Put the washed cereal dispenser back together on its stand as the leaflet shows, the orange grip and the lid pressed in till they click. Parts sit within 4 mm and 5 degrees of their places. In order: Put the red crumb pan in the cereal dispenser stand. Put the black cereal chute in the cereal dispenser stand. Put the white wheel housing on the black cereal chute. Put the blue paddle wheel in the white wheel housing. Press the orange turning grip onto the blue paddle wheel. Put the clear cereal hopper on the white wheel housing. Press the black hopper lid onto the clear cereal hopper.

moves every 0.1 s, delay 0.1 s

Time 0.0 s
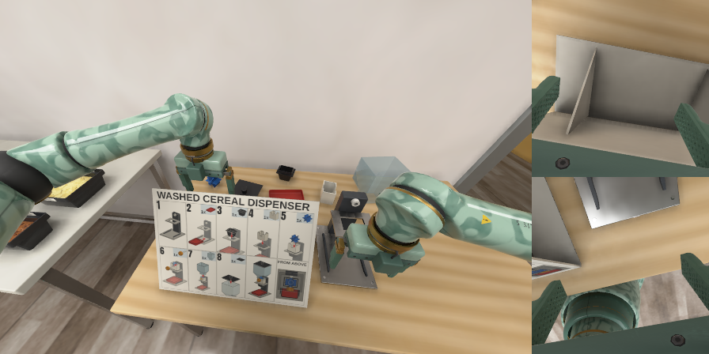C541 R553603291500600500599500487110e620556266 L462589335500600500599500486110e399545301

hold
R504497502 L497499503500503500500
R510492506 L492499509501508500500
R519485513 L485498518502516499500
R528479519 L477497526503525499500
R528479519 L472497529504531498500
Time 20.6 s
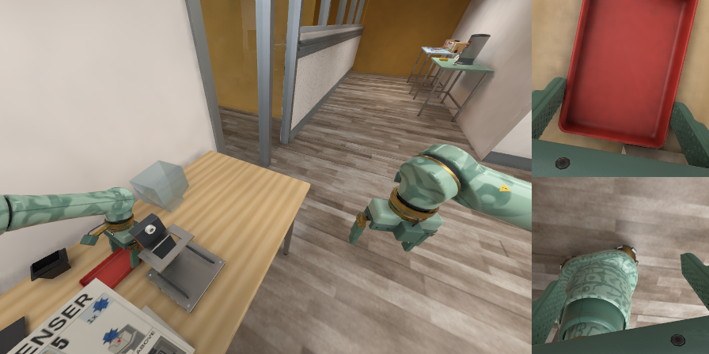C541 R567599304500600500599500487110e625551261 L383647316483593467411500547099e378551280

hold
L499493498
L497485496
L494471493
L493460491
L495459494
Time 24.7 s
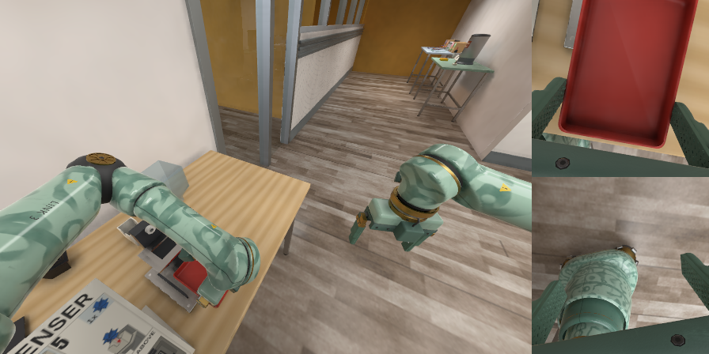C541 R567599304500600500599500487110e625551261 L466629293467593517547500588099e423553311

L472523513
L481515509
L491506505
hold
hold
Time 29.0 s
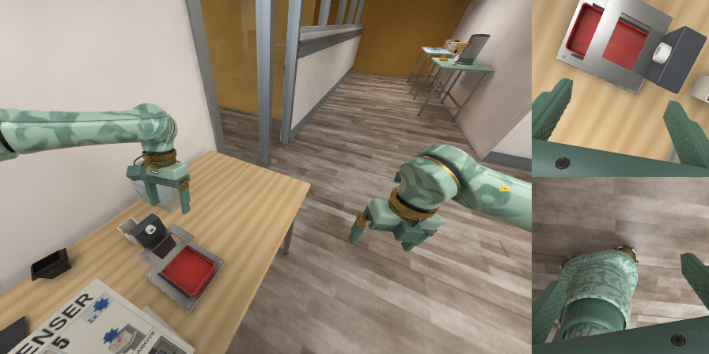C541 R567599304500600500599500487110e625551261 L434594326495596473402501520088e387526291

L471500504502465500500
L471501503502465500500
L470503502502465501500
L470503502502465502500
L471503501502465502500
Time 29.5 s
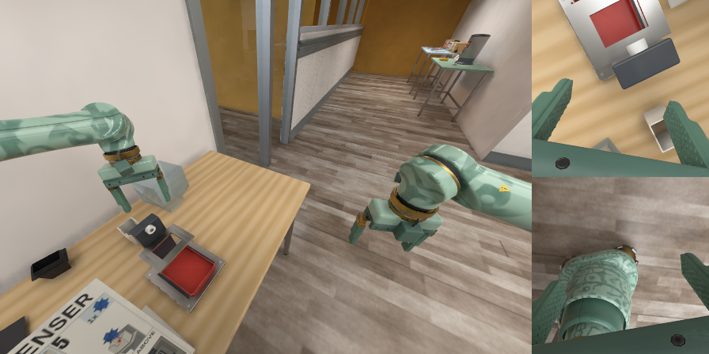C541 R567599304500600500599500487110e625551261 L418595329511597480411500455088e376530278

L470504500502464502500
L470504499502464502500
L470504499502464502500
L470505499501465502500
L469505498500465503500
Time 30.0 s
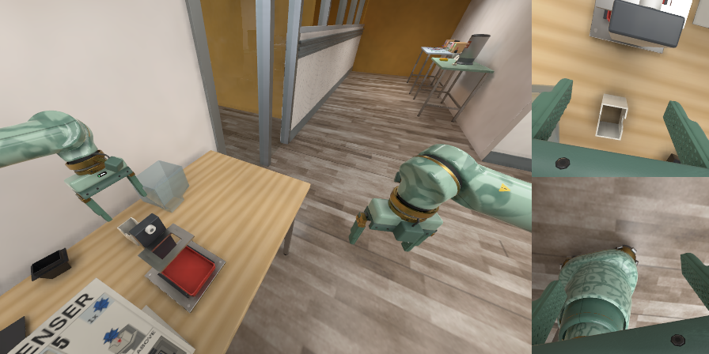C541 R567599304500600500599500487110e625551261 L402597329517598493459500409088e369535265

L469504497500464503500
L469504497500464502500
L469504496500464502500
L469504495500465503500
L468506493499464503500
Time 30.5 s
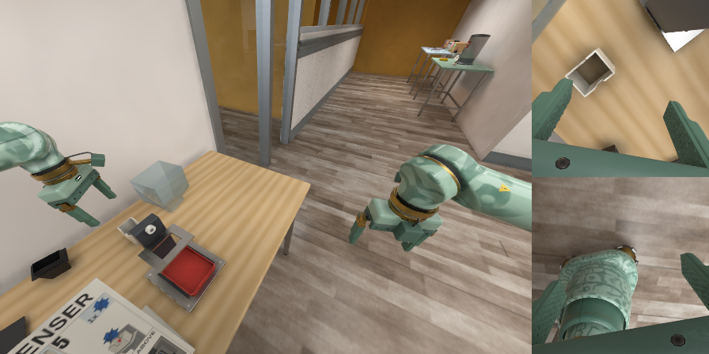C541 R567599304500600500599500487110e625551261 L385599328514599504525500403088e365540255

L469507492498465502500
L469509490498464502500
L469511489498464502500e499508486
L469513488499464502500e499509488
L470514488498464502500e499507490
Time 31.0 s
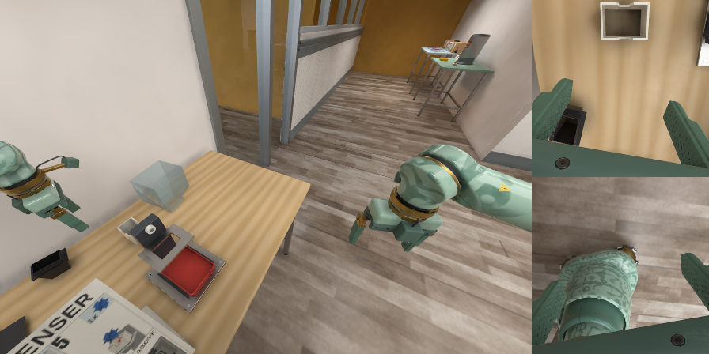C541 R567599304500600500599500487110e625551261 L368604323506600507580499440088e363543247

L471515488498465501500
L470516487498464501500
L469517487498464501500
L468518486498464500500
L468519485498464500500
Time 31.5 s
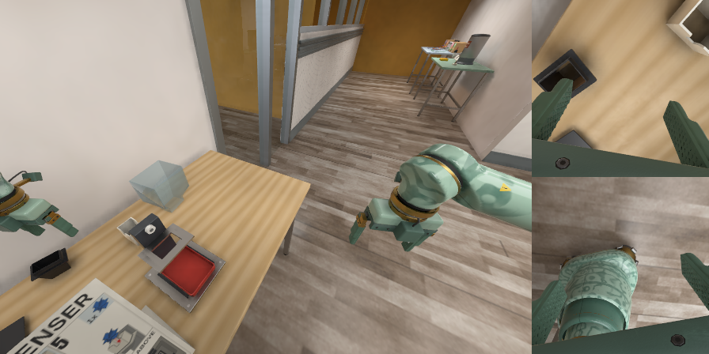C541 R567599304500600500599500487110e625551261 L352613317500600505600500504088e363545243

L468521485498465500500
L468523486498466500500
L470523487499468500500
L480520491499478500500
L489516495500487500500
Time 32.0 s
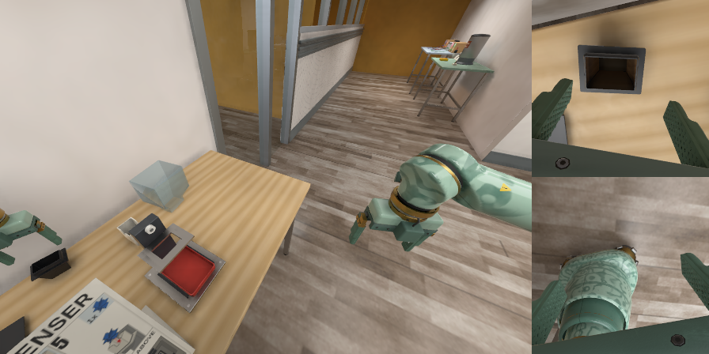C541 R567599304500600500599500487110e625551261 L335625309499600501577500564088e364544247

L495508498500494500500
hold
hold
hold
L502506501
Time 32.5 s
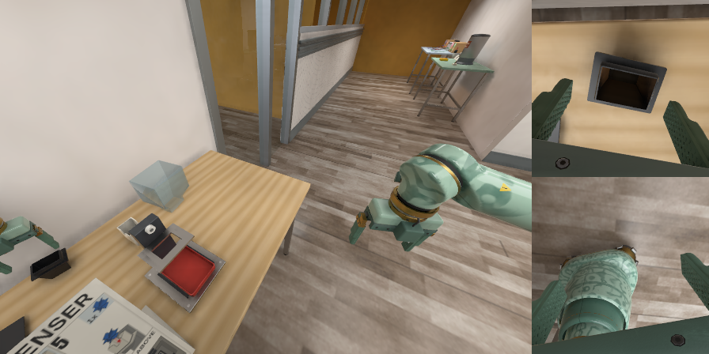C541 R567599304500600500599500487110e625551261 L332629308500600500568500574088e364544250

L504513502
L503519502
L502521501
L501515501
L500508500500500500460e502504504
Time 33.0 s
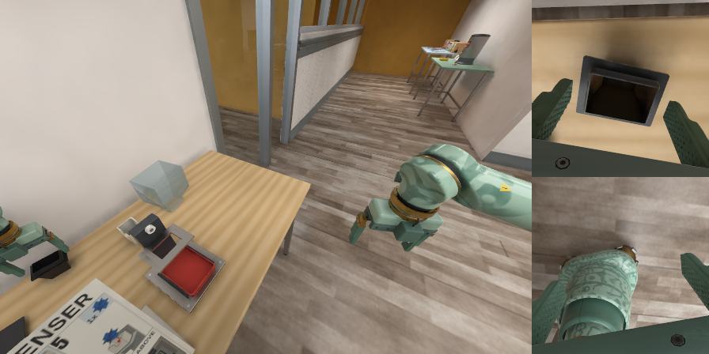C541 R567599304500600500599500487110e625551261 L333638308500600500568500574088e365544256

L500503500500500500460
L500501499500500500460
L500500500501500500490
L500500499500500500490
L500500500500500500490
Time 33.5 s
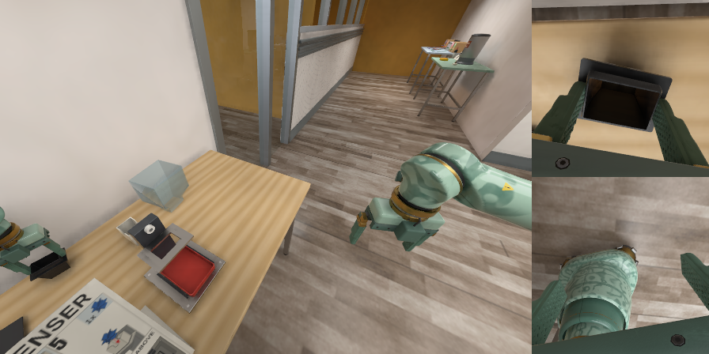C541 R567598304500600500599500487110e625551261 L333639308500600500568500574064e365545257

hold
hold
hold
L501494499
L502486499
L509473498
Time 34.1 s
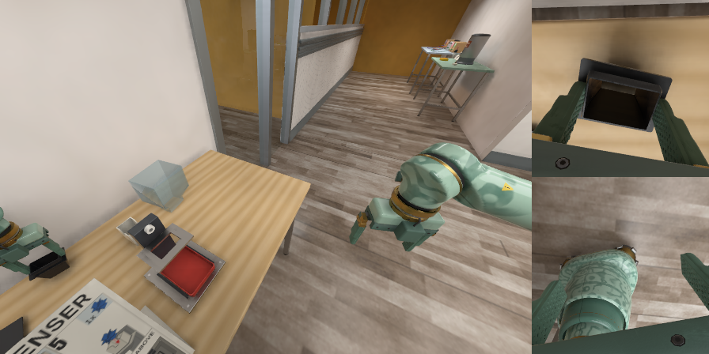C541 R567598303500600500599500487110e625551261 L334637308500600500568500573064e365544256

L519464497500499499500
L528461496500498499500
L535462496499497499500
L540463496499497499500
L543465496499497499500
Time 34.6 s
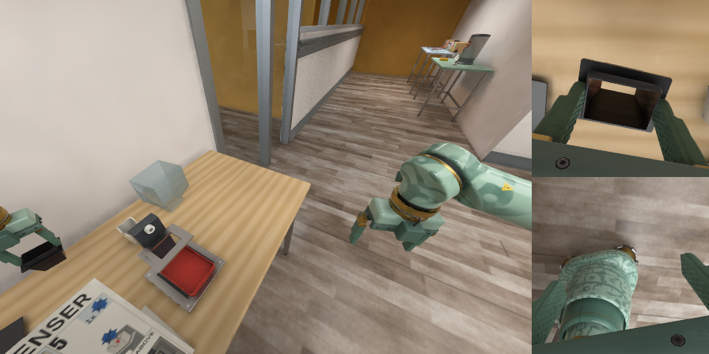C541 R567598304500600500599500487110e625551261 L347618307500600501565500576064e363544240

L544467496499497499500
L544467496499497499500
L543466496500497499500
L543466497500497499500
L543465498499497499500
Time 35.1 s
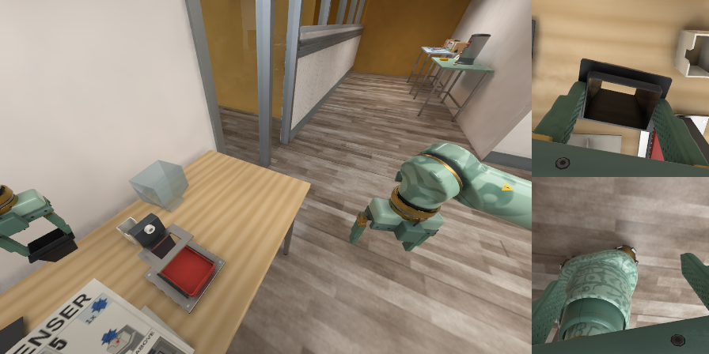C541 R567598304500600500599500487110e625551261 L369599305499600501561500579064e363543233

L544466498499497499500
L547470498499497499500
L549475498499497499500
L552481498499497499500
L554486497499497499500
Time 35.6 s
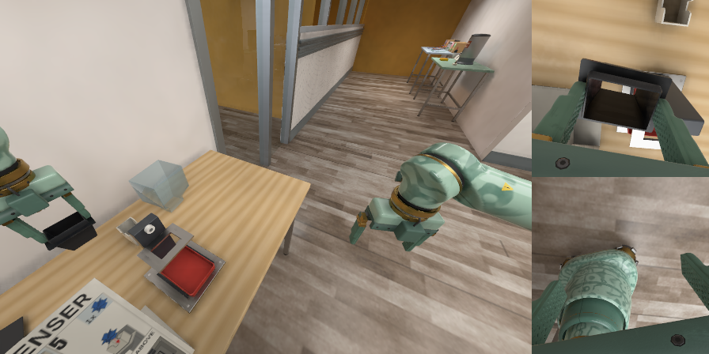C541 R567598304500600500599500487110e625551261 L394583305499600501556500583064e363539238

L555491497499497499500
L556495497499497499500
L556500498499497499500
L555505500500497499500e513497545
L546514504500498499500e515497540
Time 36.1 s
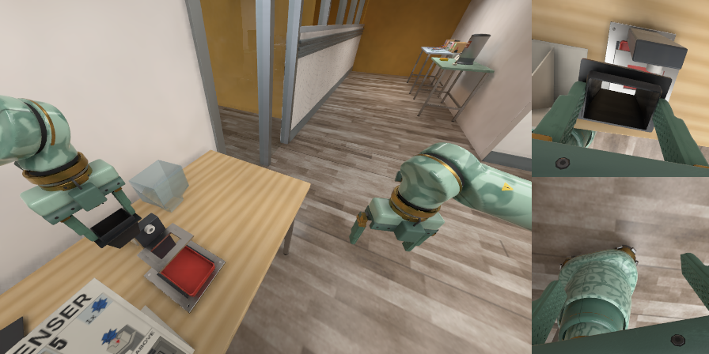C541 R567598304500600500599500487110e625551261 L422581304499600501551500586064e366538258

L532522508500498499500
L516533512500498499500
L502539514500498499500
L496534510
L496523505
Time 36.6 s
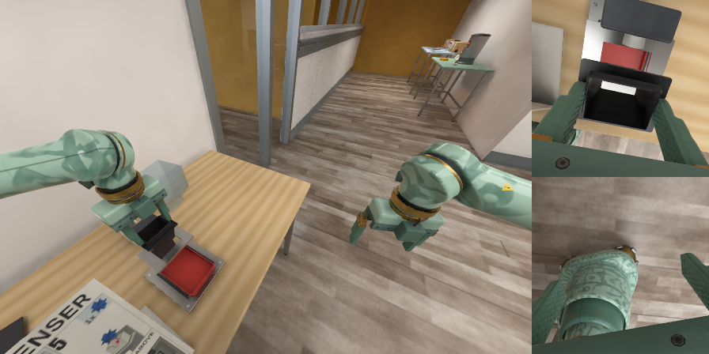C541 R567598304500600500599500487110e625551261 L433596309500600500548500588064e371541272

L498512501
hold
hold
hold
L499505501
L497511501499499501500
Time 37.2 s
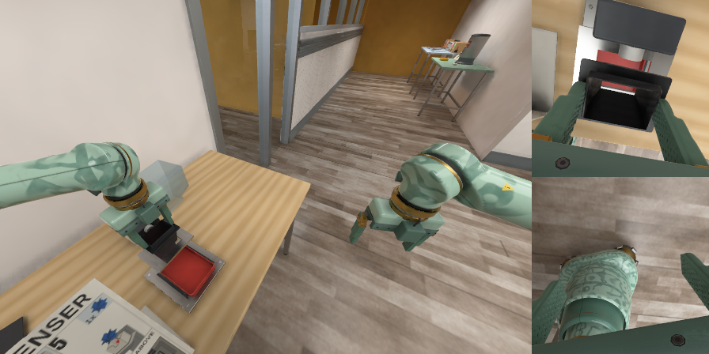C541 R567598304500600500599500487110e625551261 L432600310500600501548499588064e371543271

L497517501
L499520500
L500521499
L500519500
L499514500
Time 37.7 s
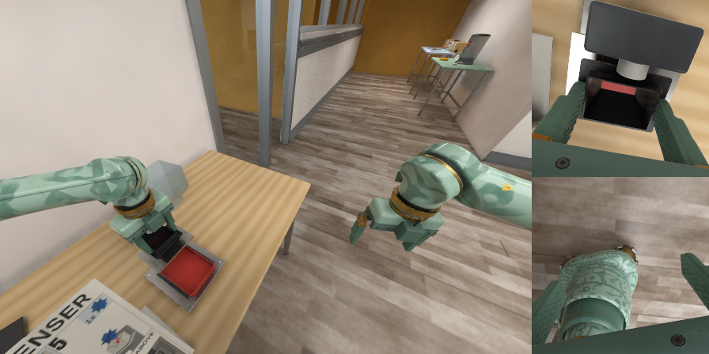C541 R567598304500600500599500487110e625551261 L431609311499600499547501588064e372546272

L499509499
L500505499
L500503500
hold
hold
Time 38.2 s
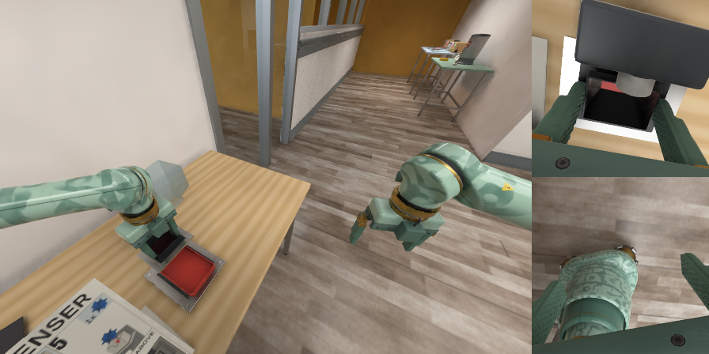C541 R567598304500600500599500487110e625551261 L431614311499600499547501588064e372547272

L500500500500500500500
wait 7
L500500500500500500513
hold
hold
L500499499
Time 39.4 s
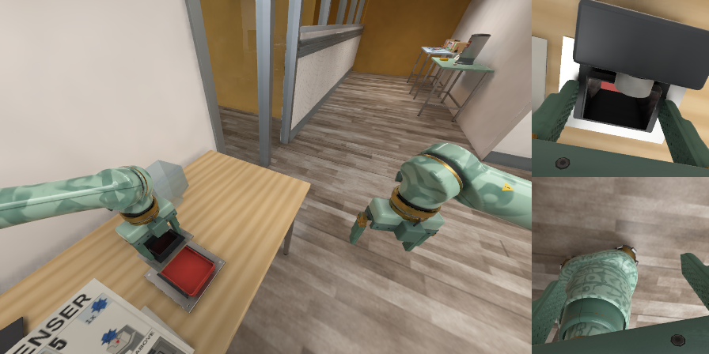C541 R567598304500600500599500487110e625551261 L431614311499600499547501588077e372547272

L500497499
L500491500
L499482500500501500500
L495466501500503500500
L488455503500507500518
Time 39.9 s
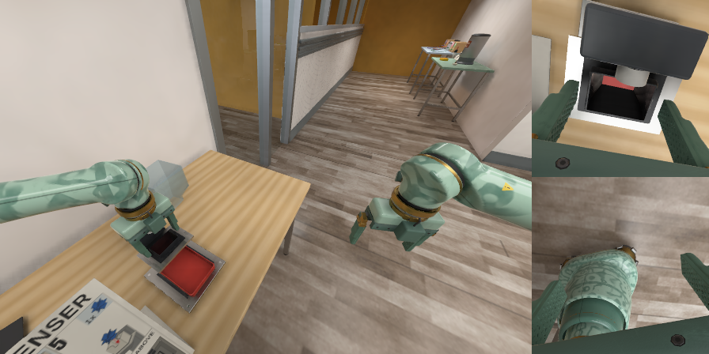C541 R567598304500600500599500487110e625551261 L431609311499600499548501588077e372546272

L475458508500516500500
L464469515500524500500
L456484522500530500500
L452497527500533500500
L453508528500535500500
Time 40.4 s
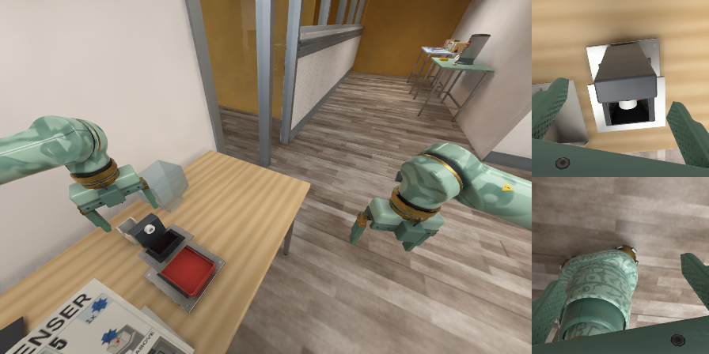C541 R567598304500600500599500487110e625551261 L413592319500600500579500562095e368541264

L456516526500535501500
L459525524500535501500
L462532521501535501500
L464539519501535500500
L467544517501534500500
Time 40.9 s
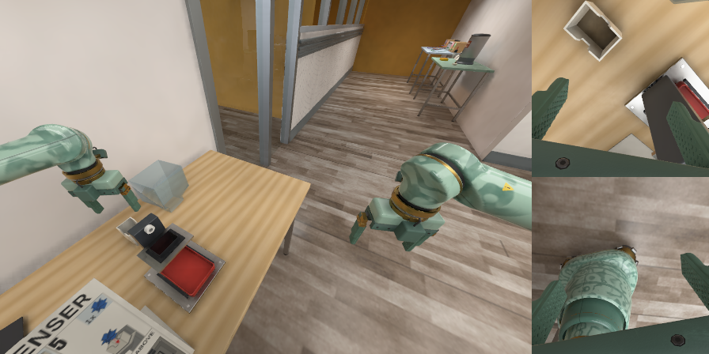C541 R567598304500600500599500487110e625551261 L391605332501600500600499501095e368543264

L472548514501531501500
L477547511501527501500
L487537507501519501500
L495524503501510501500e504505506
L499512500
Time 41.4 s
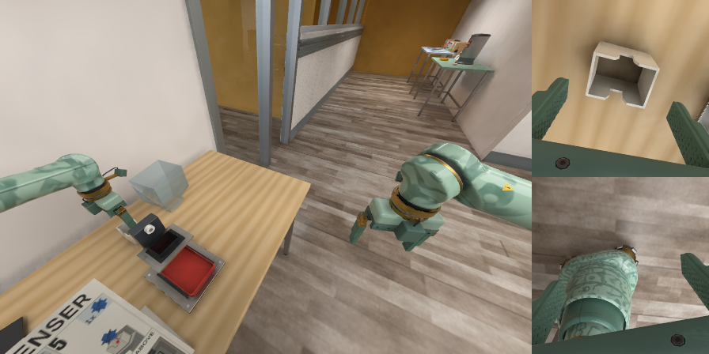C541 R567598303500600500599500487110e625551261 L380627338501600499589499455095e371550269

hold
hold
hold
L501505500
L502512501
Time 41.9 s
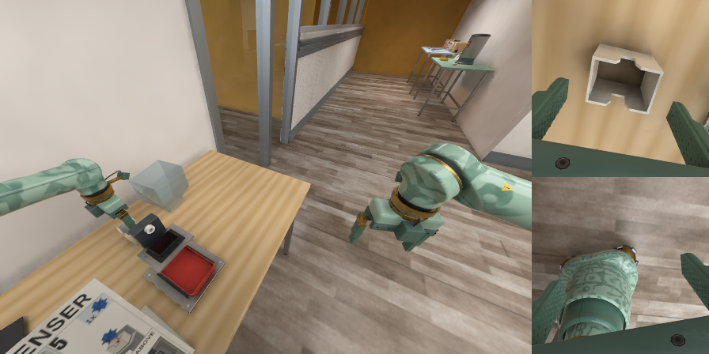C541 R567599304500600500599500487110e625551261 L380629338500600500589500454095e371551270

L502520501
L502524501
L501521500
L500513500
L500506499
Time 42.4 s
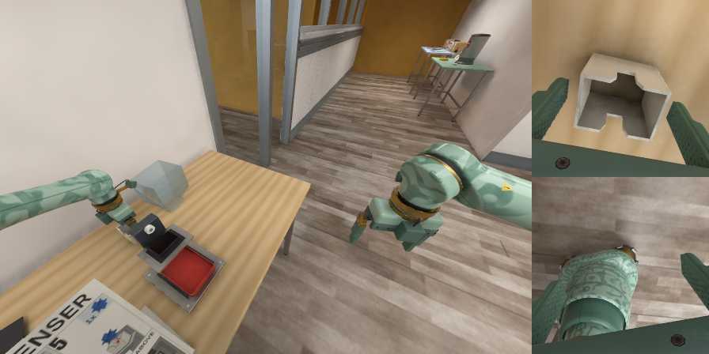C541 R567599304500600500599500487110e625551261 L381639339501600500589499454095e374555273

L500502499501500501460
L500501500500500501460
L500501500500500500460
L500500500500500500490
L500500499500500500490
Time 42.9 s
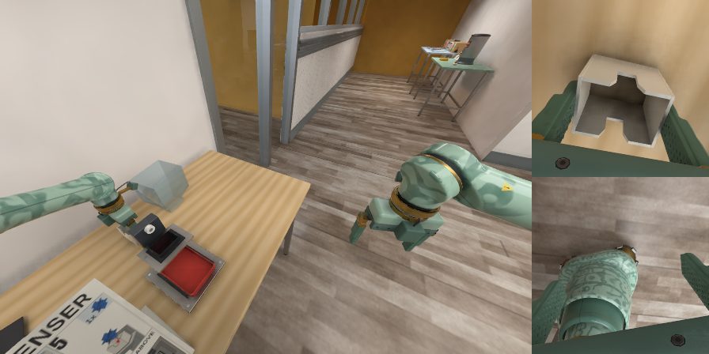C541 R567599304500600500599500487110e625551261 L381641339500600500589500454072e374556273

L500500500500500500490
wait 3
L500494499
L500487499500499500500
L500477500500494500500
L501469501500488499500
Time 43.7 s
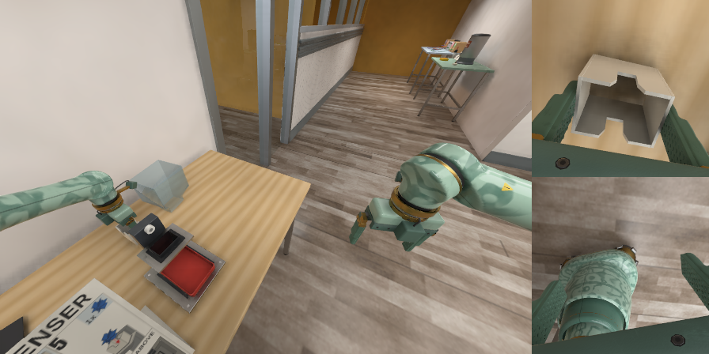C541 R567599304500600500599500487110e625551261 L381638338499600500589501455072e373554272

L500467503500484499500
L500469505500483500500
L499475505500487500500
L499482503500492500500
L499491501500496500500
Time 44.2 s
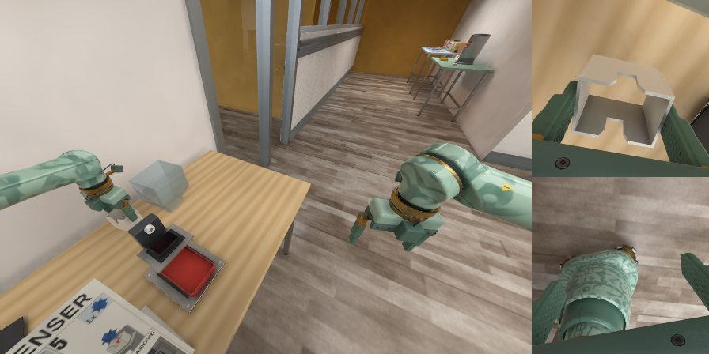C541 R567599304500600500599500487110e625551261 L381623341500600501598500479072e372549271

L500497500
hold
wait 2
B500500501
B498501509
L500499500 B495503525
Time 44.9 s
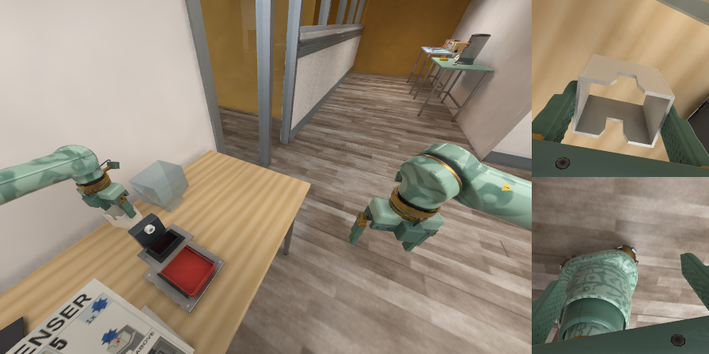C541 R567599304500600500599500487110e625551261 L380620341500600500598500482072e372549271

L499499499 B492505541
B490506554
B488507562
B487507566
B488507563
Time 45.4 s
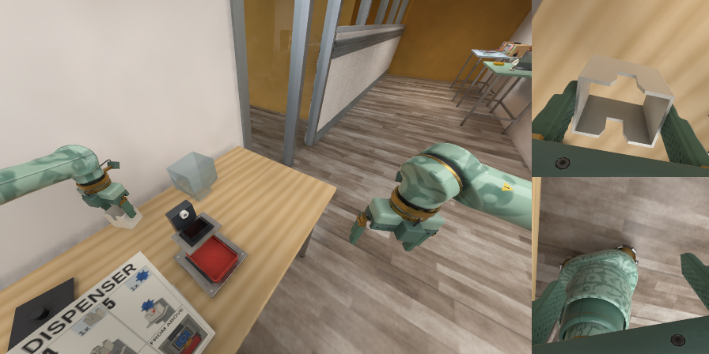C541 R567599304500600500599500487110e625551261 L380620341500600500598500482072e371549271

B489506556
B492505543
B495503528
hold
hold
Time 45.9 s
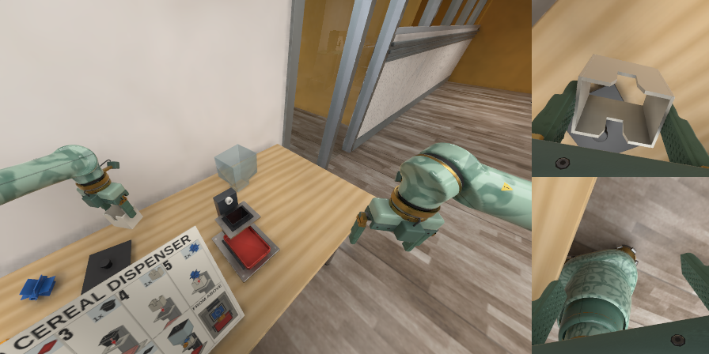C541 R567598304500600500599500487110e626551262 L381620341500600501598500482072e372549271

hold
hold
L507496498
L517492496500499500500
L529486494500496500500
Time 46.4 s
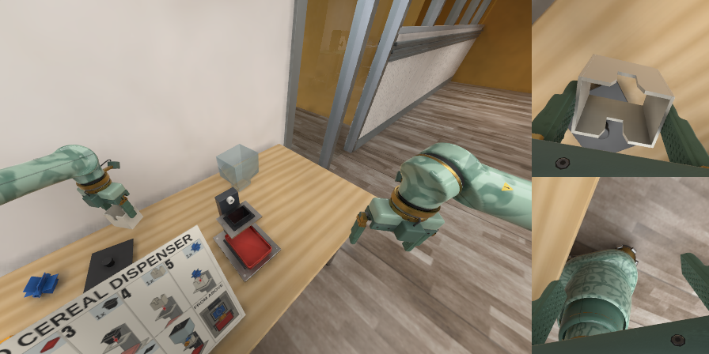C541 R567598304500600500599500487110e626551261 L382620341500600501598500482072e372549271

L540482492500493500500
L546478491500490500500
L548475490499488499500
L546471489499488499500
L544468488499487499500
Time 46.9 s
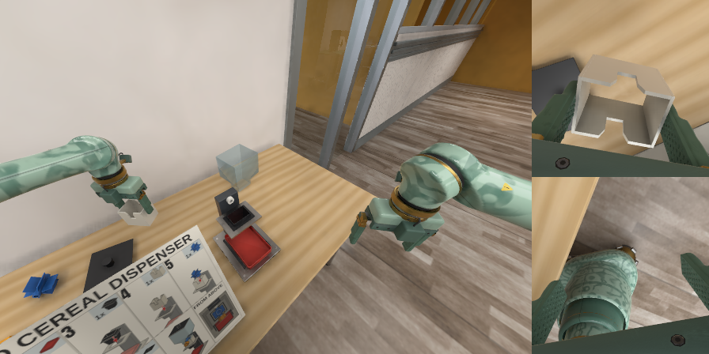C541 R567599304500600500599500487110e625551261 L402610337499600501600501497072e372547271

L541466488500486499500
L541465488500486500500
L542467488499486500500
L545470489499486499500
L548476489499486499500
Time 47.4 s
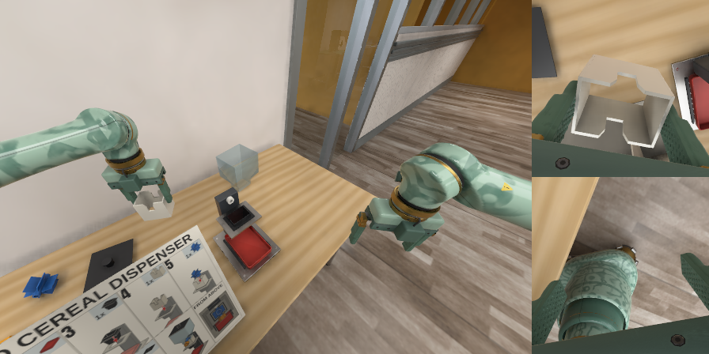C541 R567599304500600500599500487110e625551261 L425592330499600501597500522072e375542278

L551481490500485500500
L552486491500486500500
L553489492500486499500
L554494494500487499500
L553498497500487499500
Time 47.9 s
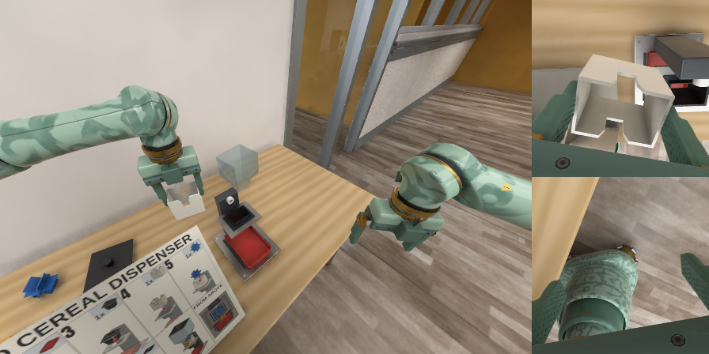C541 R567599304500600500599500487110e625551261 L452583325499600500588500547072e388535293

L551506502500488499500
L546514509500489499500
L534525517501491499500
L521531521501494499500
L509529516501497499500
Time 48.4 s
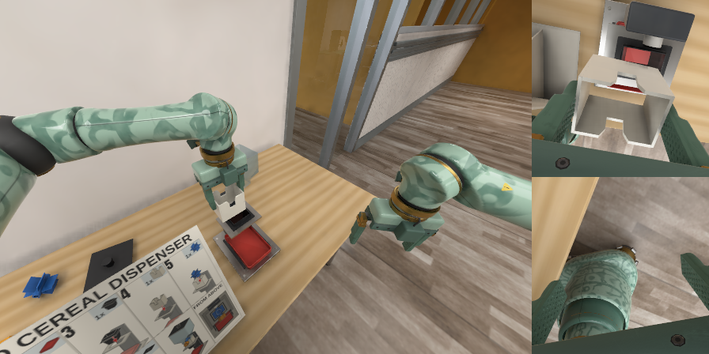C541 R567599304500600500599500487110e625551261 L476589329499600500576501565072e408535306

L502521509
L499511503
hold
L499500500
hold
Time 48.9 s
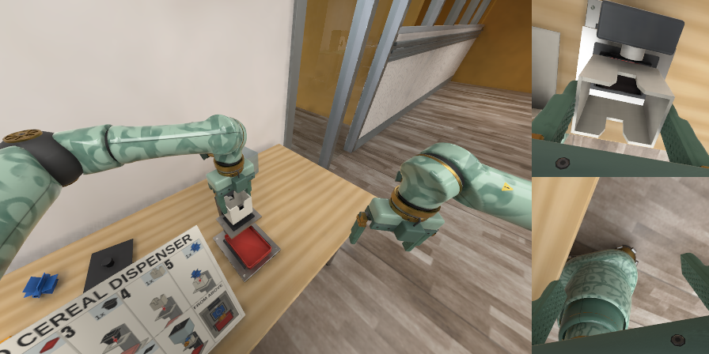C541 R567599304500600500599500487110e625551261 L479598333500600500574499567072e411541308

hold
hold
L499500500
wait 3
L500502500499500501500
L500506501
L500509501
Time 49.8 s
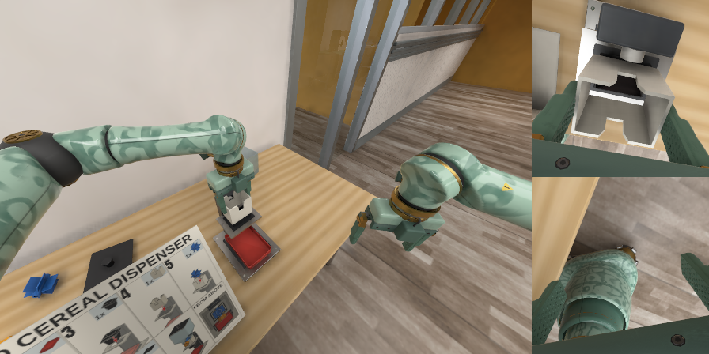C541 R567599304500600500599500487110e625551261 L479599334500600500574500567072e411541308

L500509501500499500500
L500509500
L500508500
L500506500
L500503499
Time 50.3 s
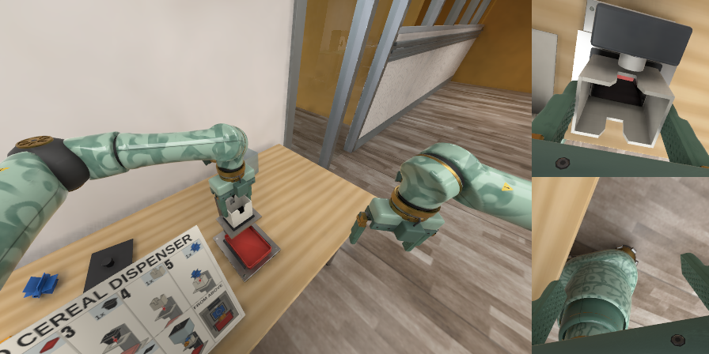C541 R567599304500600500599500487110e625551261 L479604334499600499574501568072e412544308

L500501499
hold
hold
L499501500500500501514
hold
hold
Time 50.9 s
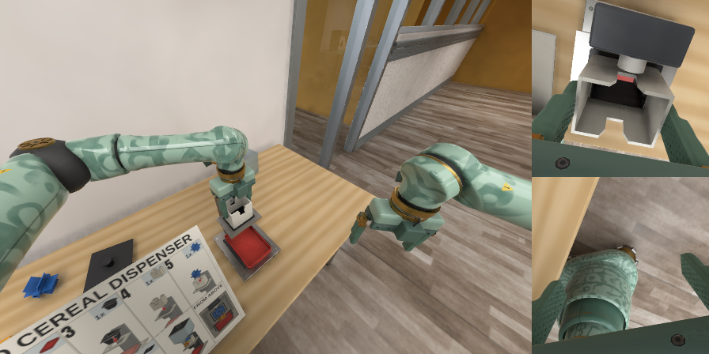C541 R567599304500600500599500487110e625551261 L479605334499600499574501568072e412544308

hold
hold
hold
hold
L500499499
